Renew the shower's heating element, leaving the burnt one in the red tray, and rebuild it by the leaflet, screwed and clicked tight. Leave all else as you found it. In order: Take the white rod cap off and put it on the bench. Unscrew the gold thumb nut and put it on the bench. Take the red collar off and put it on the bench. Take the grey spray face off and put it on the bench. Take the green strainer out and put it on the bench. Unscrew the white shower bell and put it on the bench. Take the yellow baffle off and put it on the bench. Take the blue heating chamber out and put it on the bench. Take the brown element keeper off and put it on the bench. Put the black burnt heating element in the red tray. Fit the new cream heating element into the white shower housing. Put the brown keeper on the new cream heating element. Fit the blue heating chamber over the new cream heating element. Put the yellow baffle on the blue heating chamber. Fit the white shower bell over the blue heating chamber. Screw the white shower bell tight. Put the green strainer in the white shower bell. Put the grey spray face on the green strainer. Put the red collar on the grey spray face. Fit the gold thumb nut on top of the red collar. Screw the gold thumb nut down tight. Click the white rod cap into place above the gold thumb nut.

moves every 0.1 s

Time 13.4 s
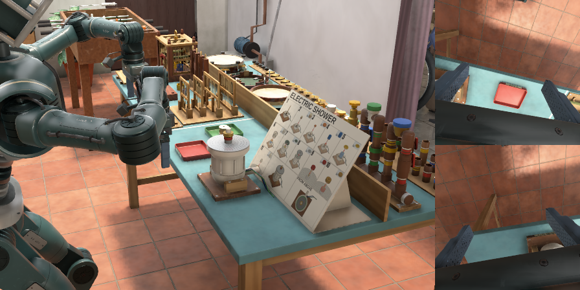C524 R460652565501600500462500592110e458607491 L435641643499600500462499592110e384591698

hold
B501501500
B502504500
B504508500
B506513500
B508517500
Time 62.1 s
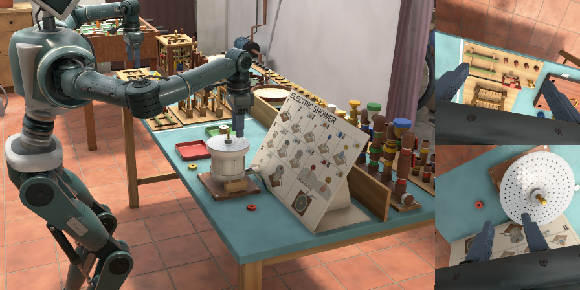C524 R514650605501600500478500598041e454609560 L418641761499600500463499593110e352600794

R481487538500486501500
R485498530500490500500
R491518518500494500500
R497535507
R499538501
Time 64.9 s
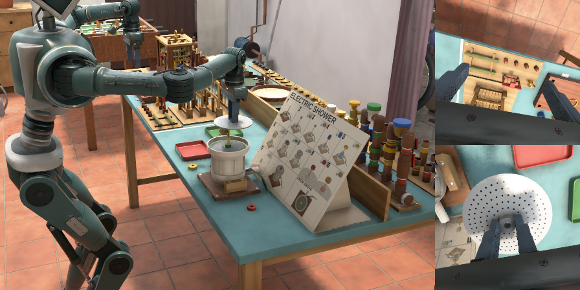C524 R515666666500600500465500594023e473613602 L418641761499600500463499593110e352600794

R506538541
R505543535
R504549527
R503551520
R502545510
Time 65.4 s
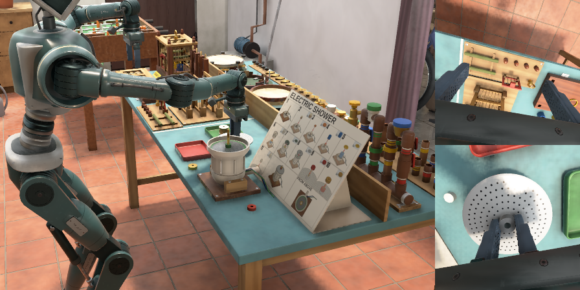C524 R517691681500600500465500594023e471624622 L418641761499600500463499593110e352600794

R501535504
R501521500
R501510500500500500517
R500503500
hold
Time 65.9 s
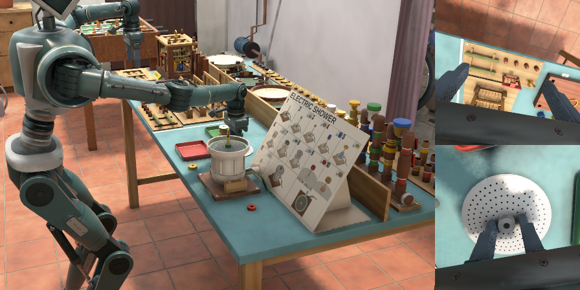C524 R517699682500600500465500594038e470629626 L418641761499600500463500593110e352600794

R500500499
hold
hold
hold
R500484499
R500467497500500500494
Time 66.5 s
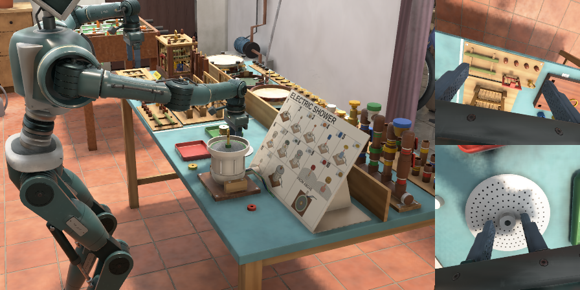C524 R517695682500600500465500594040e470628625 L418641761499600500463500593110e352600794

R500457486
R499456473
R499462462
R499468455
R498471452
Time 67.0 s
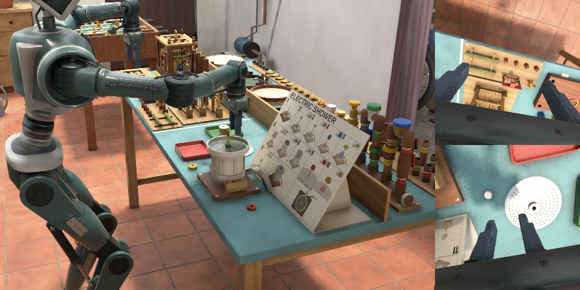C524 R516674664500600500465500594034e473618605 L418641761499600500463500593110e352600794

R498471451
R498471451
R499472452
R499472452
R498472452
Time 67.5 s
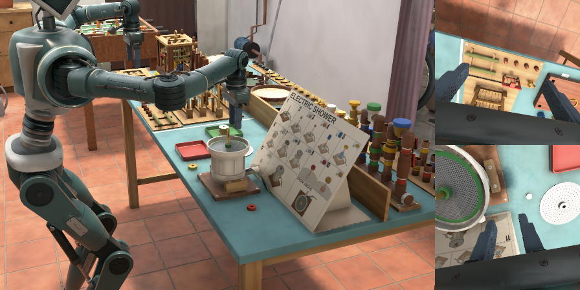C524 R515659637500600500465500594034e468612582 L418641761499600500463500593110e352600794

R495472451
R491476453
R488484459
R487497469
R491520483
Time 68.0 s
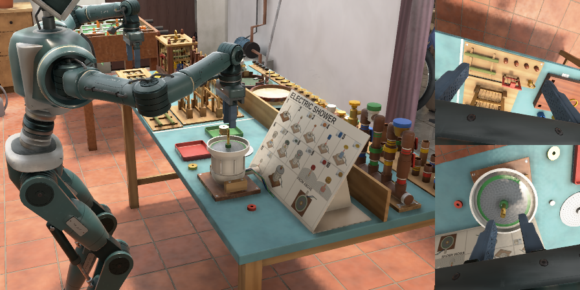C524 R509651617500600500465500594034e458609565 L418641761499600500463500593110e352600794

R496539493
R499541499e497509496
R500530500500500500466e499506499
R500516500e500504500
R500506500e500502500
